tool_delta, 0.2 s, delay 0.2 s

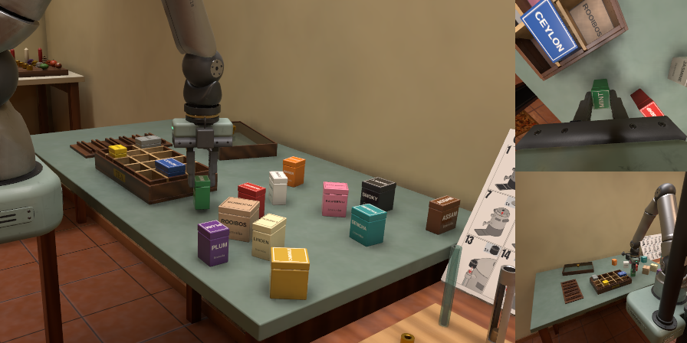R -96 348 1013, 0 100 0, 97 0 23, 29. Base. Camera 411, 1 31 95, 100 -4 0

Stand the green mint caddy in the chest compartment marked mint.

R506496435500500507471 B500500500
